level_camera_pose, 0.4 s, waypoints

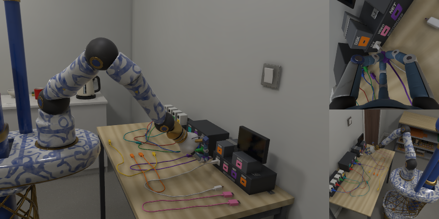R 181 470 979, 68 67 31, -60 74 -30, 9, tips 0 -9 143, 13 4 144, -13 4 144. Base. Camera 547, 1 27 96, 100 -4 0
R545618495568567531440574470009t500500500i500500500m500500500 B500500500

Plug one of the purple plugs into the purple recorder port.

R553622475571564530442577474000t500503499i480496489m521497489
